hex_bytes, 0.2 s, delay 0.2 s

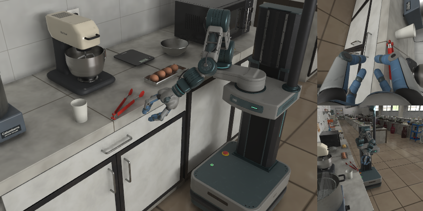R -44 820 1287, -73 68 -3, -27 -25 93, 39, tips 0 -28 156, 29 0 156, 0 30 156, -29 0 156. Camera 1024, 0 52 86, 100 0 0

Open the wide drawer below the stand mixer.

7FE6CD9F46B57BC836BD2800800800800800800800800800800800800
